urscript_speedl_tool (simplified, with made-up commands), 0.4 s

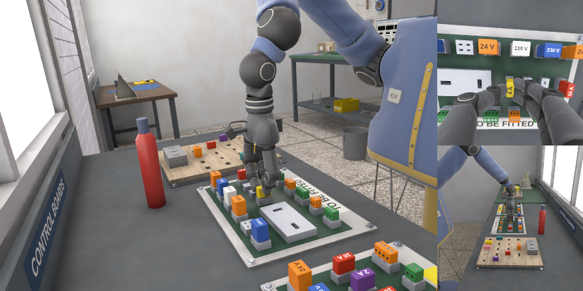R 70 333 727, -2 100 4, -29 -5 96, 8, tips 0 -16 176, 15 15 178, -15 15 178. Base. Camera 1330, -3 30 95, 99 11 0

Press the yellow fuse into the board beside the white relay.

speedl(in_tool([-0.001, -0.002, 0.024, 0.00, 0.00, 0.00]), a=5)
rq_move(255)
set_thumb([0.000, 0.000, 0.000])
set_index([0.000, 0.000, 0.000])
set_middle([0.000, 0.000, 0.000])
set_base([0.000, 0.000, 0.000])
